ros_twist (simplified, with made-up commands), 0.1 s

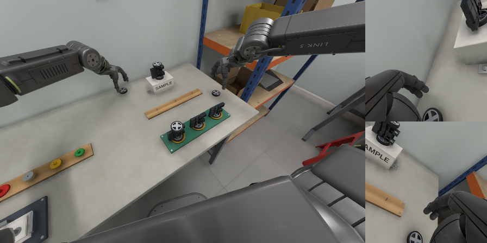R 514 -272 925, 0 -1 -100, 100 7 0, 74, tips 13 -4 105, 20 82 105, 5 82 105, -8 35 54, -18 34 49. L 682 140 862, -1 0 -100, -93 36 1, 74, tips 12 4 104, 20 -82 105, 6 -83 106, -9 -34 55, -18 -33 50. Base. Camera 126 -19 1223, 58 -15 -80, -25 -97 0

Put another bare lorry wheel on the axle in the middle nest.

right_twist: {linear: {x: 0.042, y: -0.013, z: 0.008}, angular: {x: 0.02, y: 0.04, z: -0.16}}
right_gripper: {position: 0.073}
right_thumb: {thumb_x: 0.000, thumb_y: 0.000, thumb_z: 0.000}
right_index: {index_x: 0.000, index_y: 0.000, index_z: 0.000}
right_middle: {middle_x: 0.000, middle_y: 0.000, middle_z: 0.000}
right_ring: {ring_x: 0.000, ring_y: 0.000, ring_z: 0.000}
right_little: {little_x: 0.000, little_y: 0.000, little_z: 0.000}
left_twist: {linear: {x: 0.047, y: 0.033, z: -0.017}, angular: {x: 0.00, y: 0.00, z: 0.00}}
left_gripper: {position: 0.074}
left_thumb: {thumb_x: 0.000, thumb_y: 0.000, thumb_z: 0.000}
left_index: {index_x: 0.000, index_y: 0.000, index_z: 0.000}
left_middle: {middle_x: 0.000, middle_y: 0.000, middle_z: 0.000}
left_ring: {ring_x: 0.000, ring_y: 0.000, ring_z: 0.000}
left_little: {little_x: 0.000, little_y: 0.000, little_z: 0.000}
cmd_vel: {linear: {x: 0.000, y: 0.000}, angular: {z: 0.00}}
